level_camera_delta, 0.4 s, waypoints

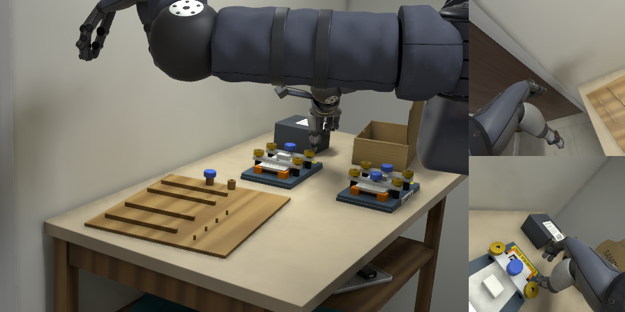R 229 512 1843, 3 98 20, 12 -21 97, 37, tips 17 22 124, 24 73 125, 7 73 125, -10 40 66, -21 39 59. L -164 221 1256, 0 100 0, 95 0 -30, 96, tips 15 12 123, 21 -106 124, 4 -106 125, -13 -107 122, -28 -104 102. Base. Camera 578, 2 29 96, 100 -6 0

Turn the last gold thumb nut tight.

R490500465500500500502t498499500r500500499l501500500 L500500499 B500500500
